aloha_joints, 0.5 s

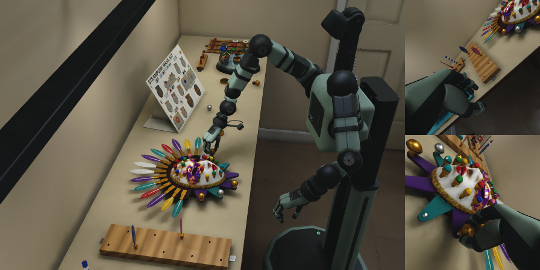R joints 131 -2 0 110 -20 12 -30, 519 -117 76, 1 0 -100, 84 55 1, 19, tips 13 22 104, 20 54 105, 5 53 105, -8 35 48. L joints 159 10 -70 123 -57 -17 -49, 353 439 240, 0 0 -100, -98 18 0, 27, tips 13 -20 104, 18 -58 105, 3 -59 105, -10 -59 102. Torso joints 772. Base. Camera 708 1356 1249, -8 -80 -59, -99 11 -1
[2.767, 0.169, -1.223, 2.146, -0.992, -0.305, -0.852, 0.33, 0.013, -0.020, 0.104, 0.018, -0.058, 0.105, 0.003, -0.059, 0.105, -0.010, -0.059, 0.102, 2.280, -0.029, -0.002, 1.923, -0.355, 0.212, -0.529, 0.24, 0.013, 0.022, 0.104, 0.020, 0.054, 0.105, 0.005, 0.053, 0.105, -0.008, 0.035, 0.048, 0.772, 0.000, 0.000, 0.000]

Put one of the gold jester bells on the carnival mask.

[2.768, 0.170, -1.223, 2.145, -0.992, -0.306, -0.852, 0.33, 0.013, -0.019, 0.104, 0.018, -0.059, 0.105, 0.003, -0.059, 0.105, -0.010, -0.059, 0.103, 2.238, 0.015, -0.011, 1.909, -0.404, 0.233, -0.568, 0.05, 0.014, 0.030, 0.103, 0.019, 0.050, 0.104, 0.005, 0.051, 0.105, -0.008, 0.036, 0.048, 0.772, 0.000, 0.000, 0.000]
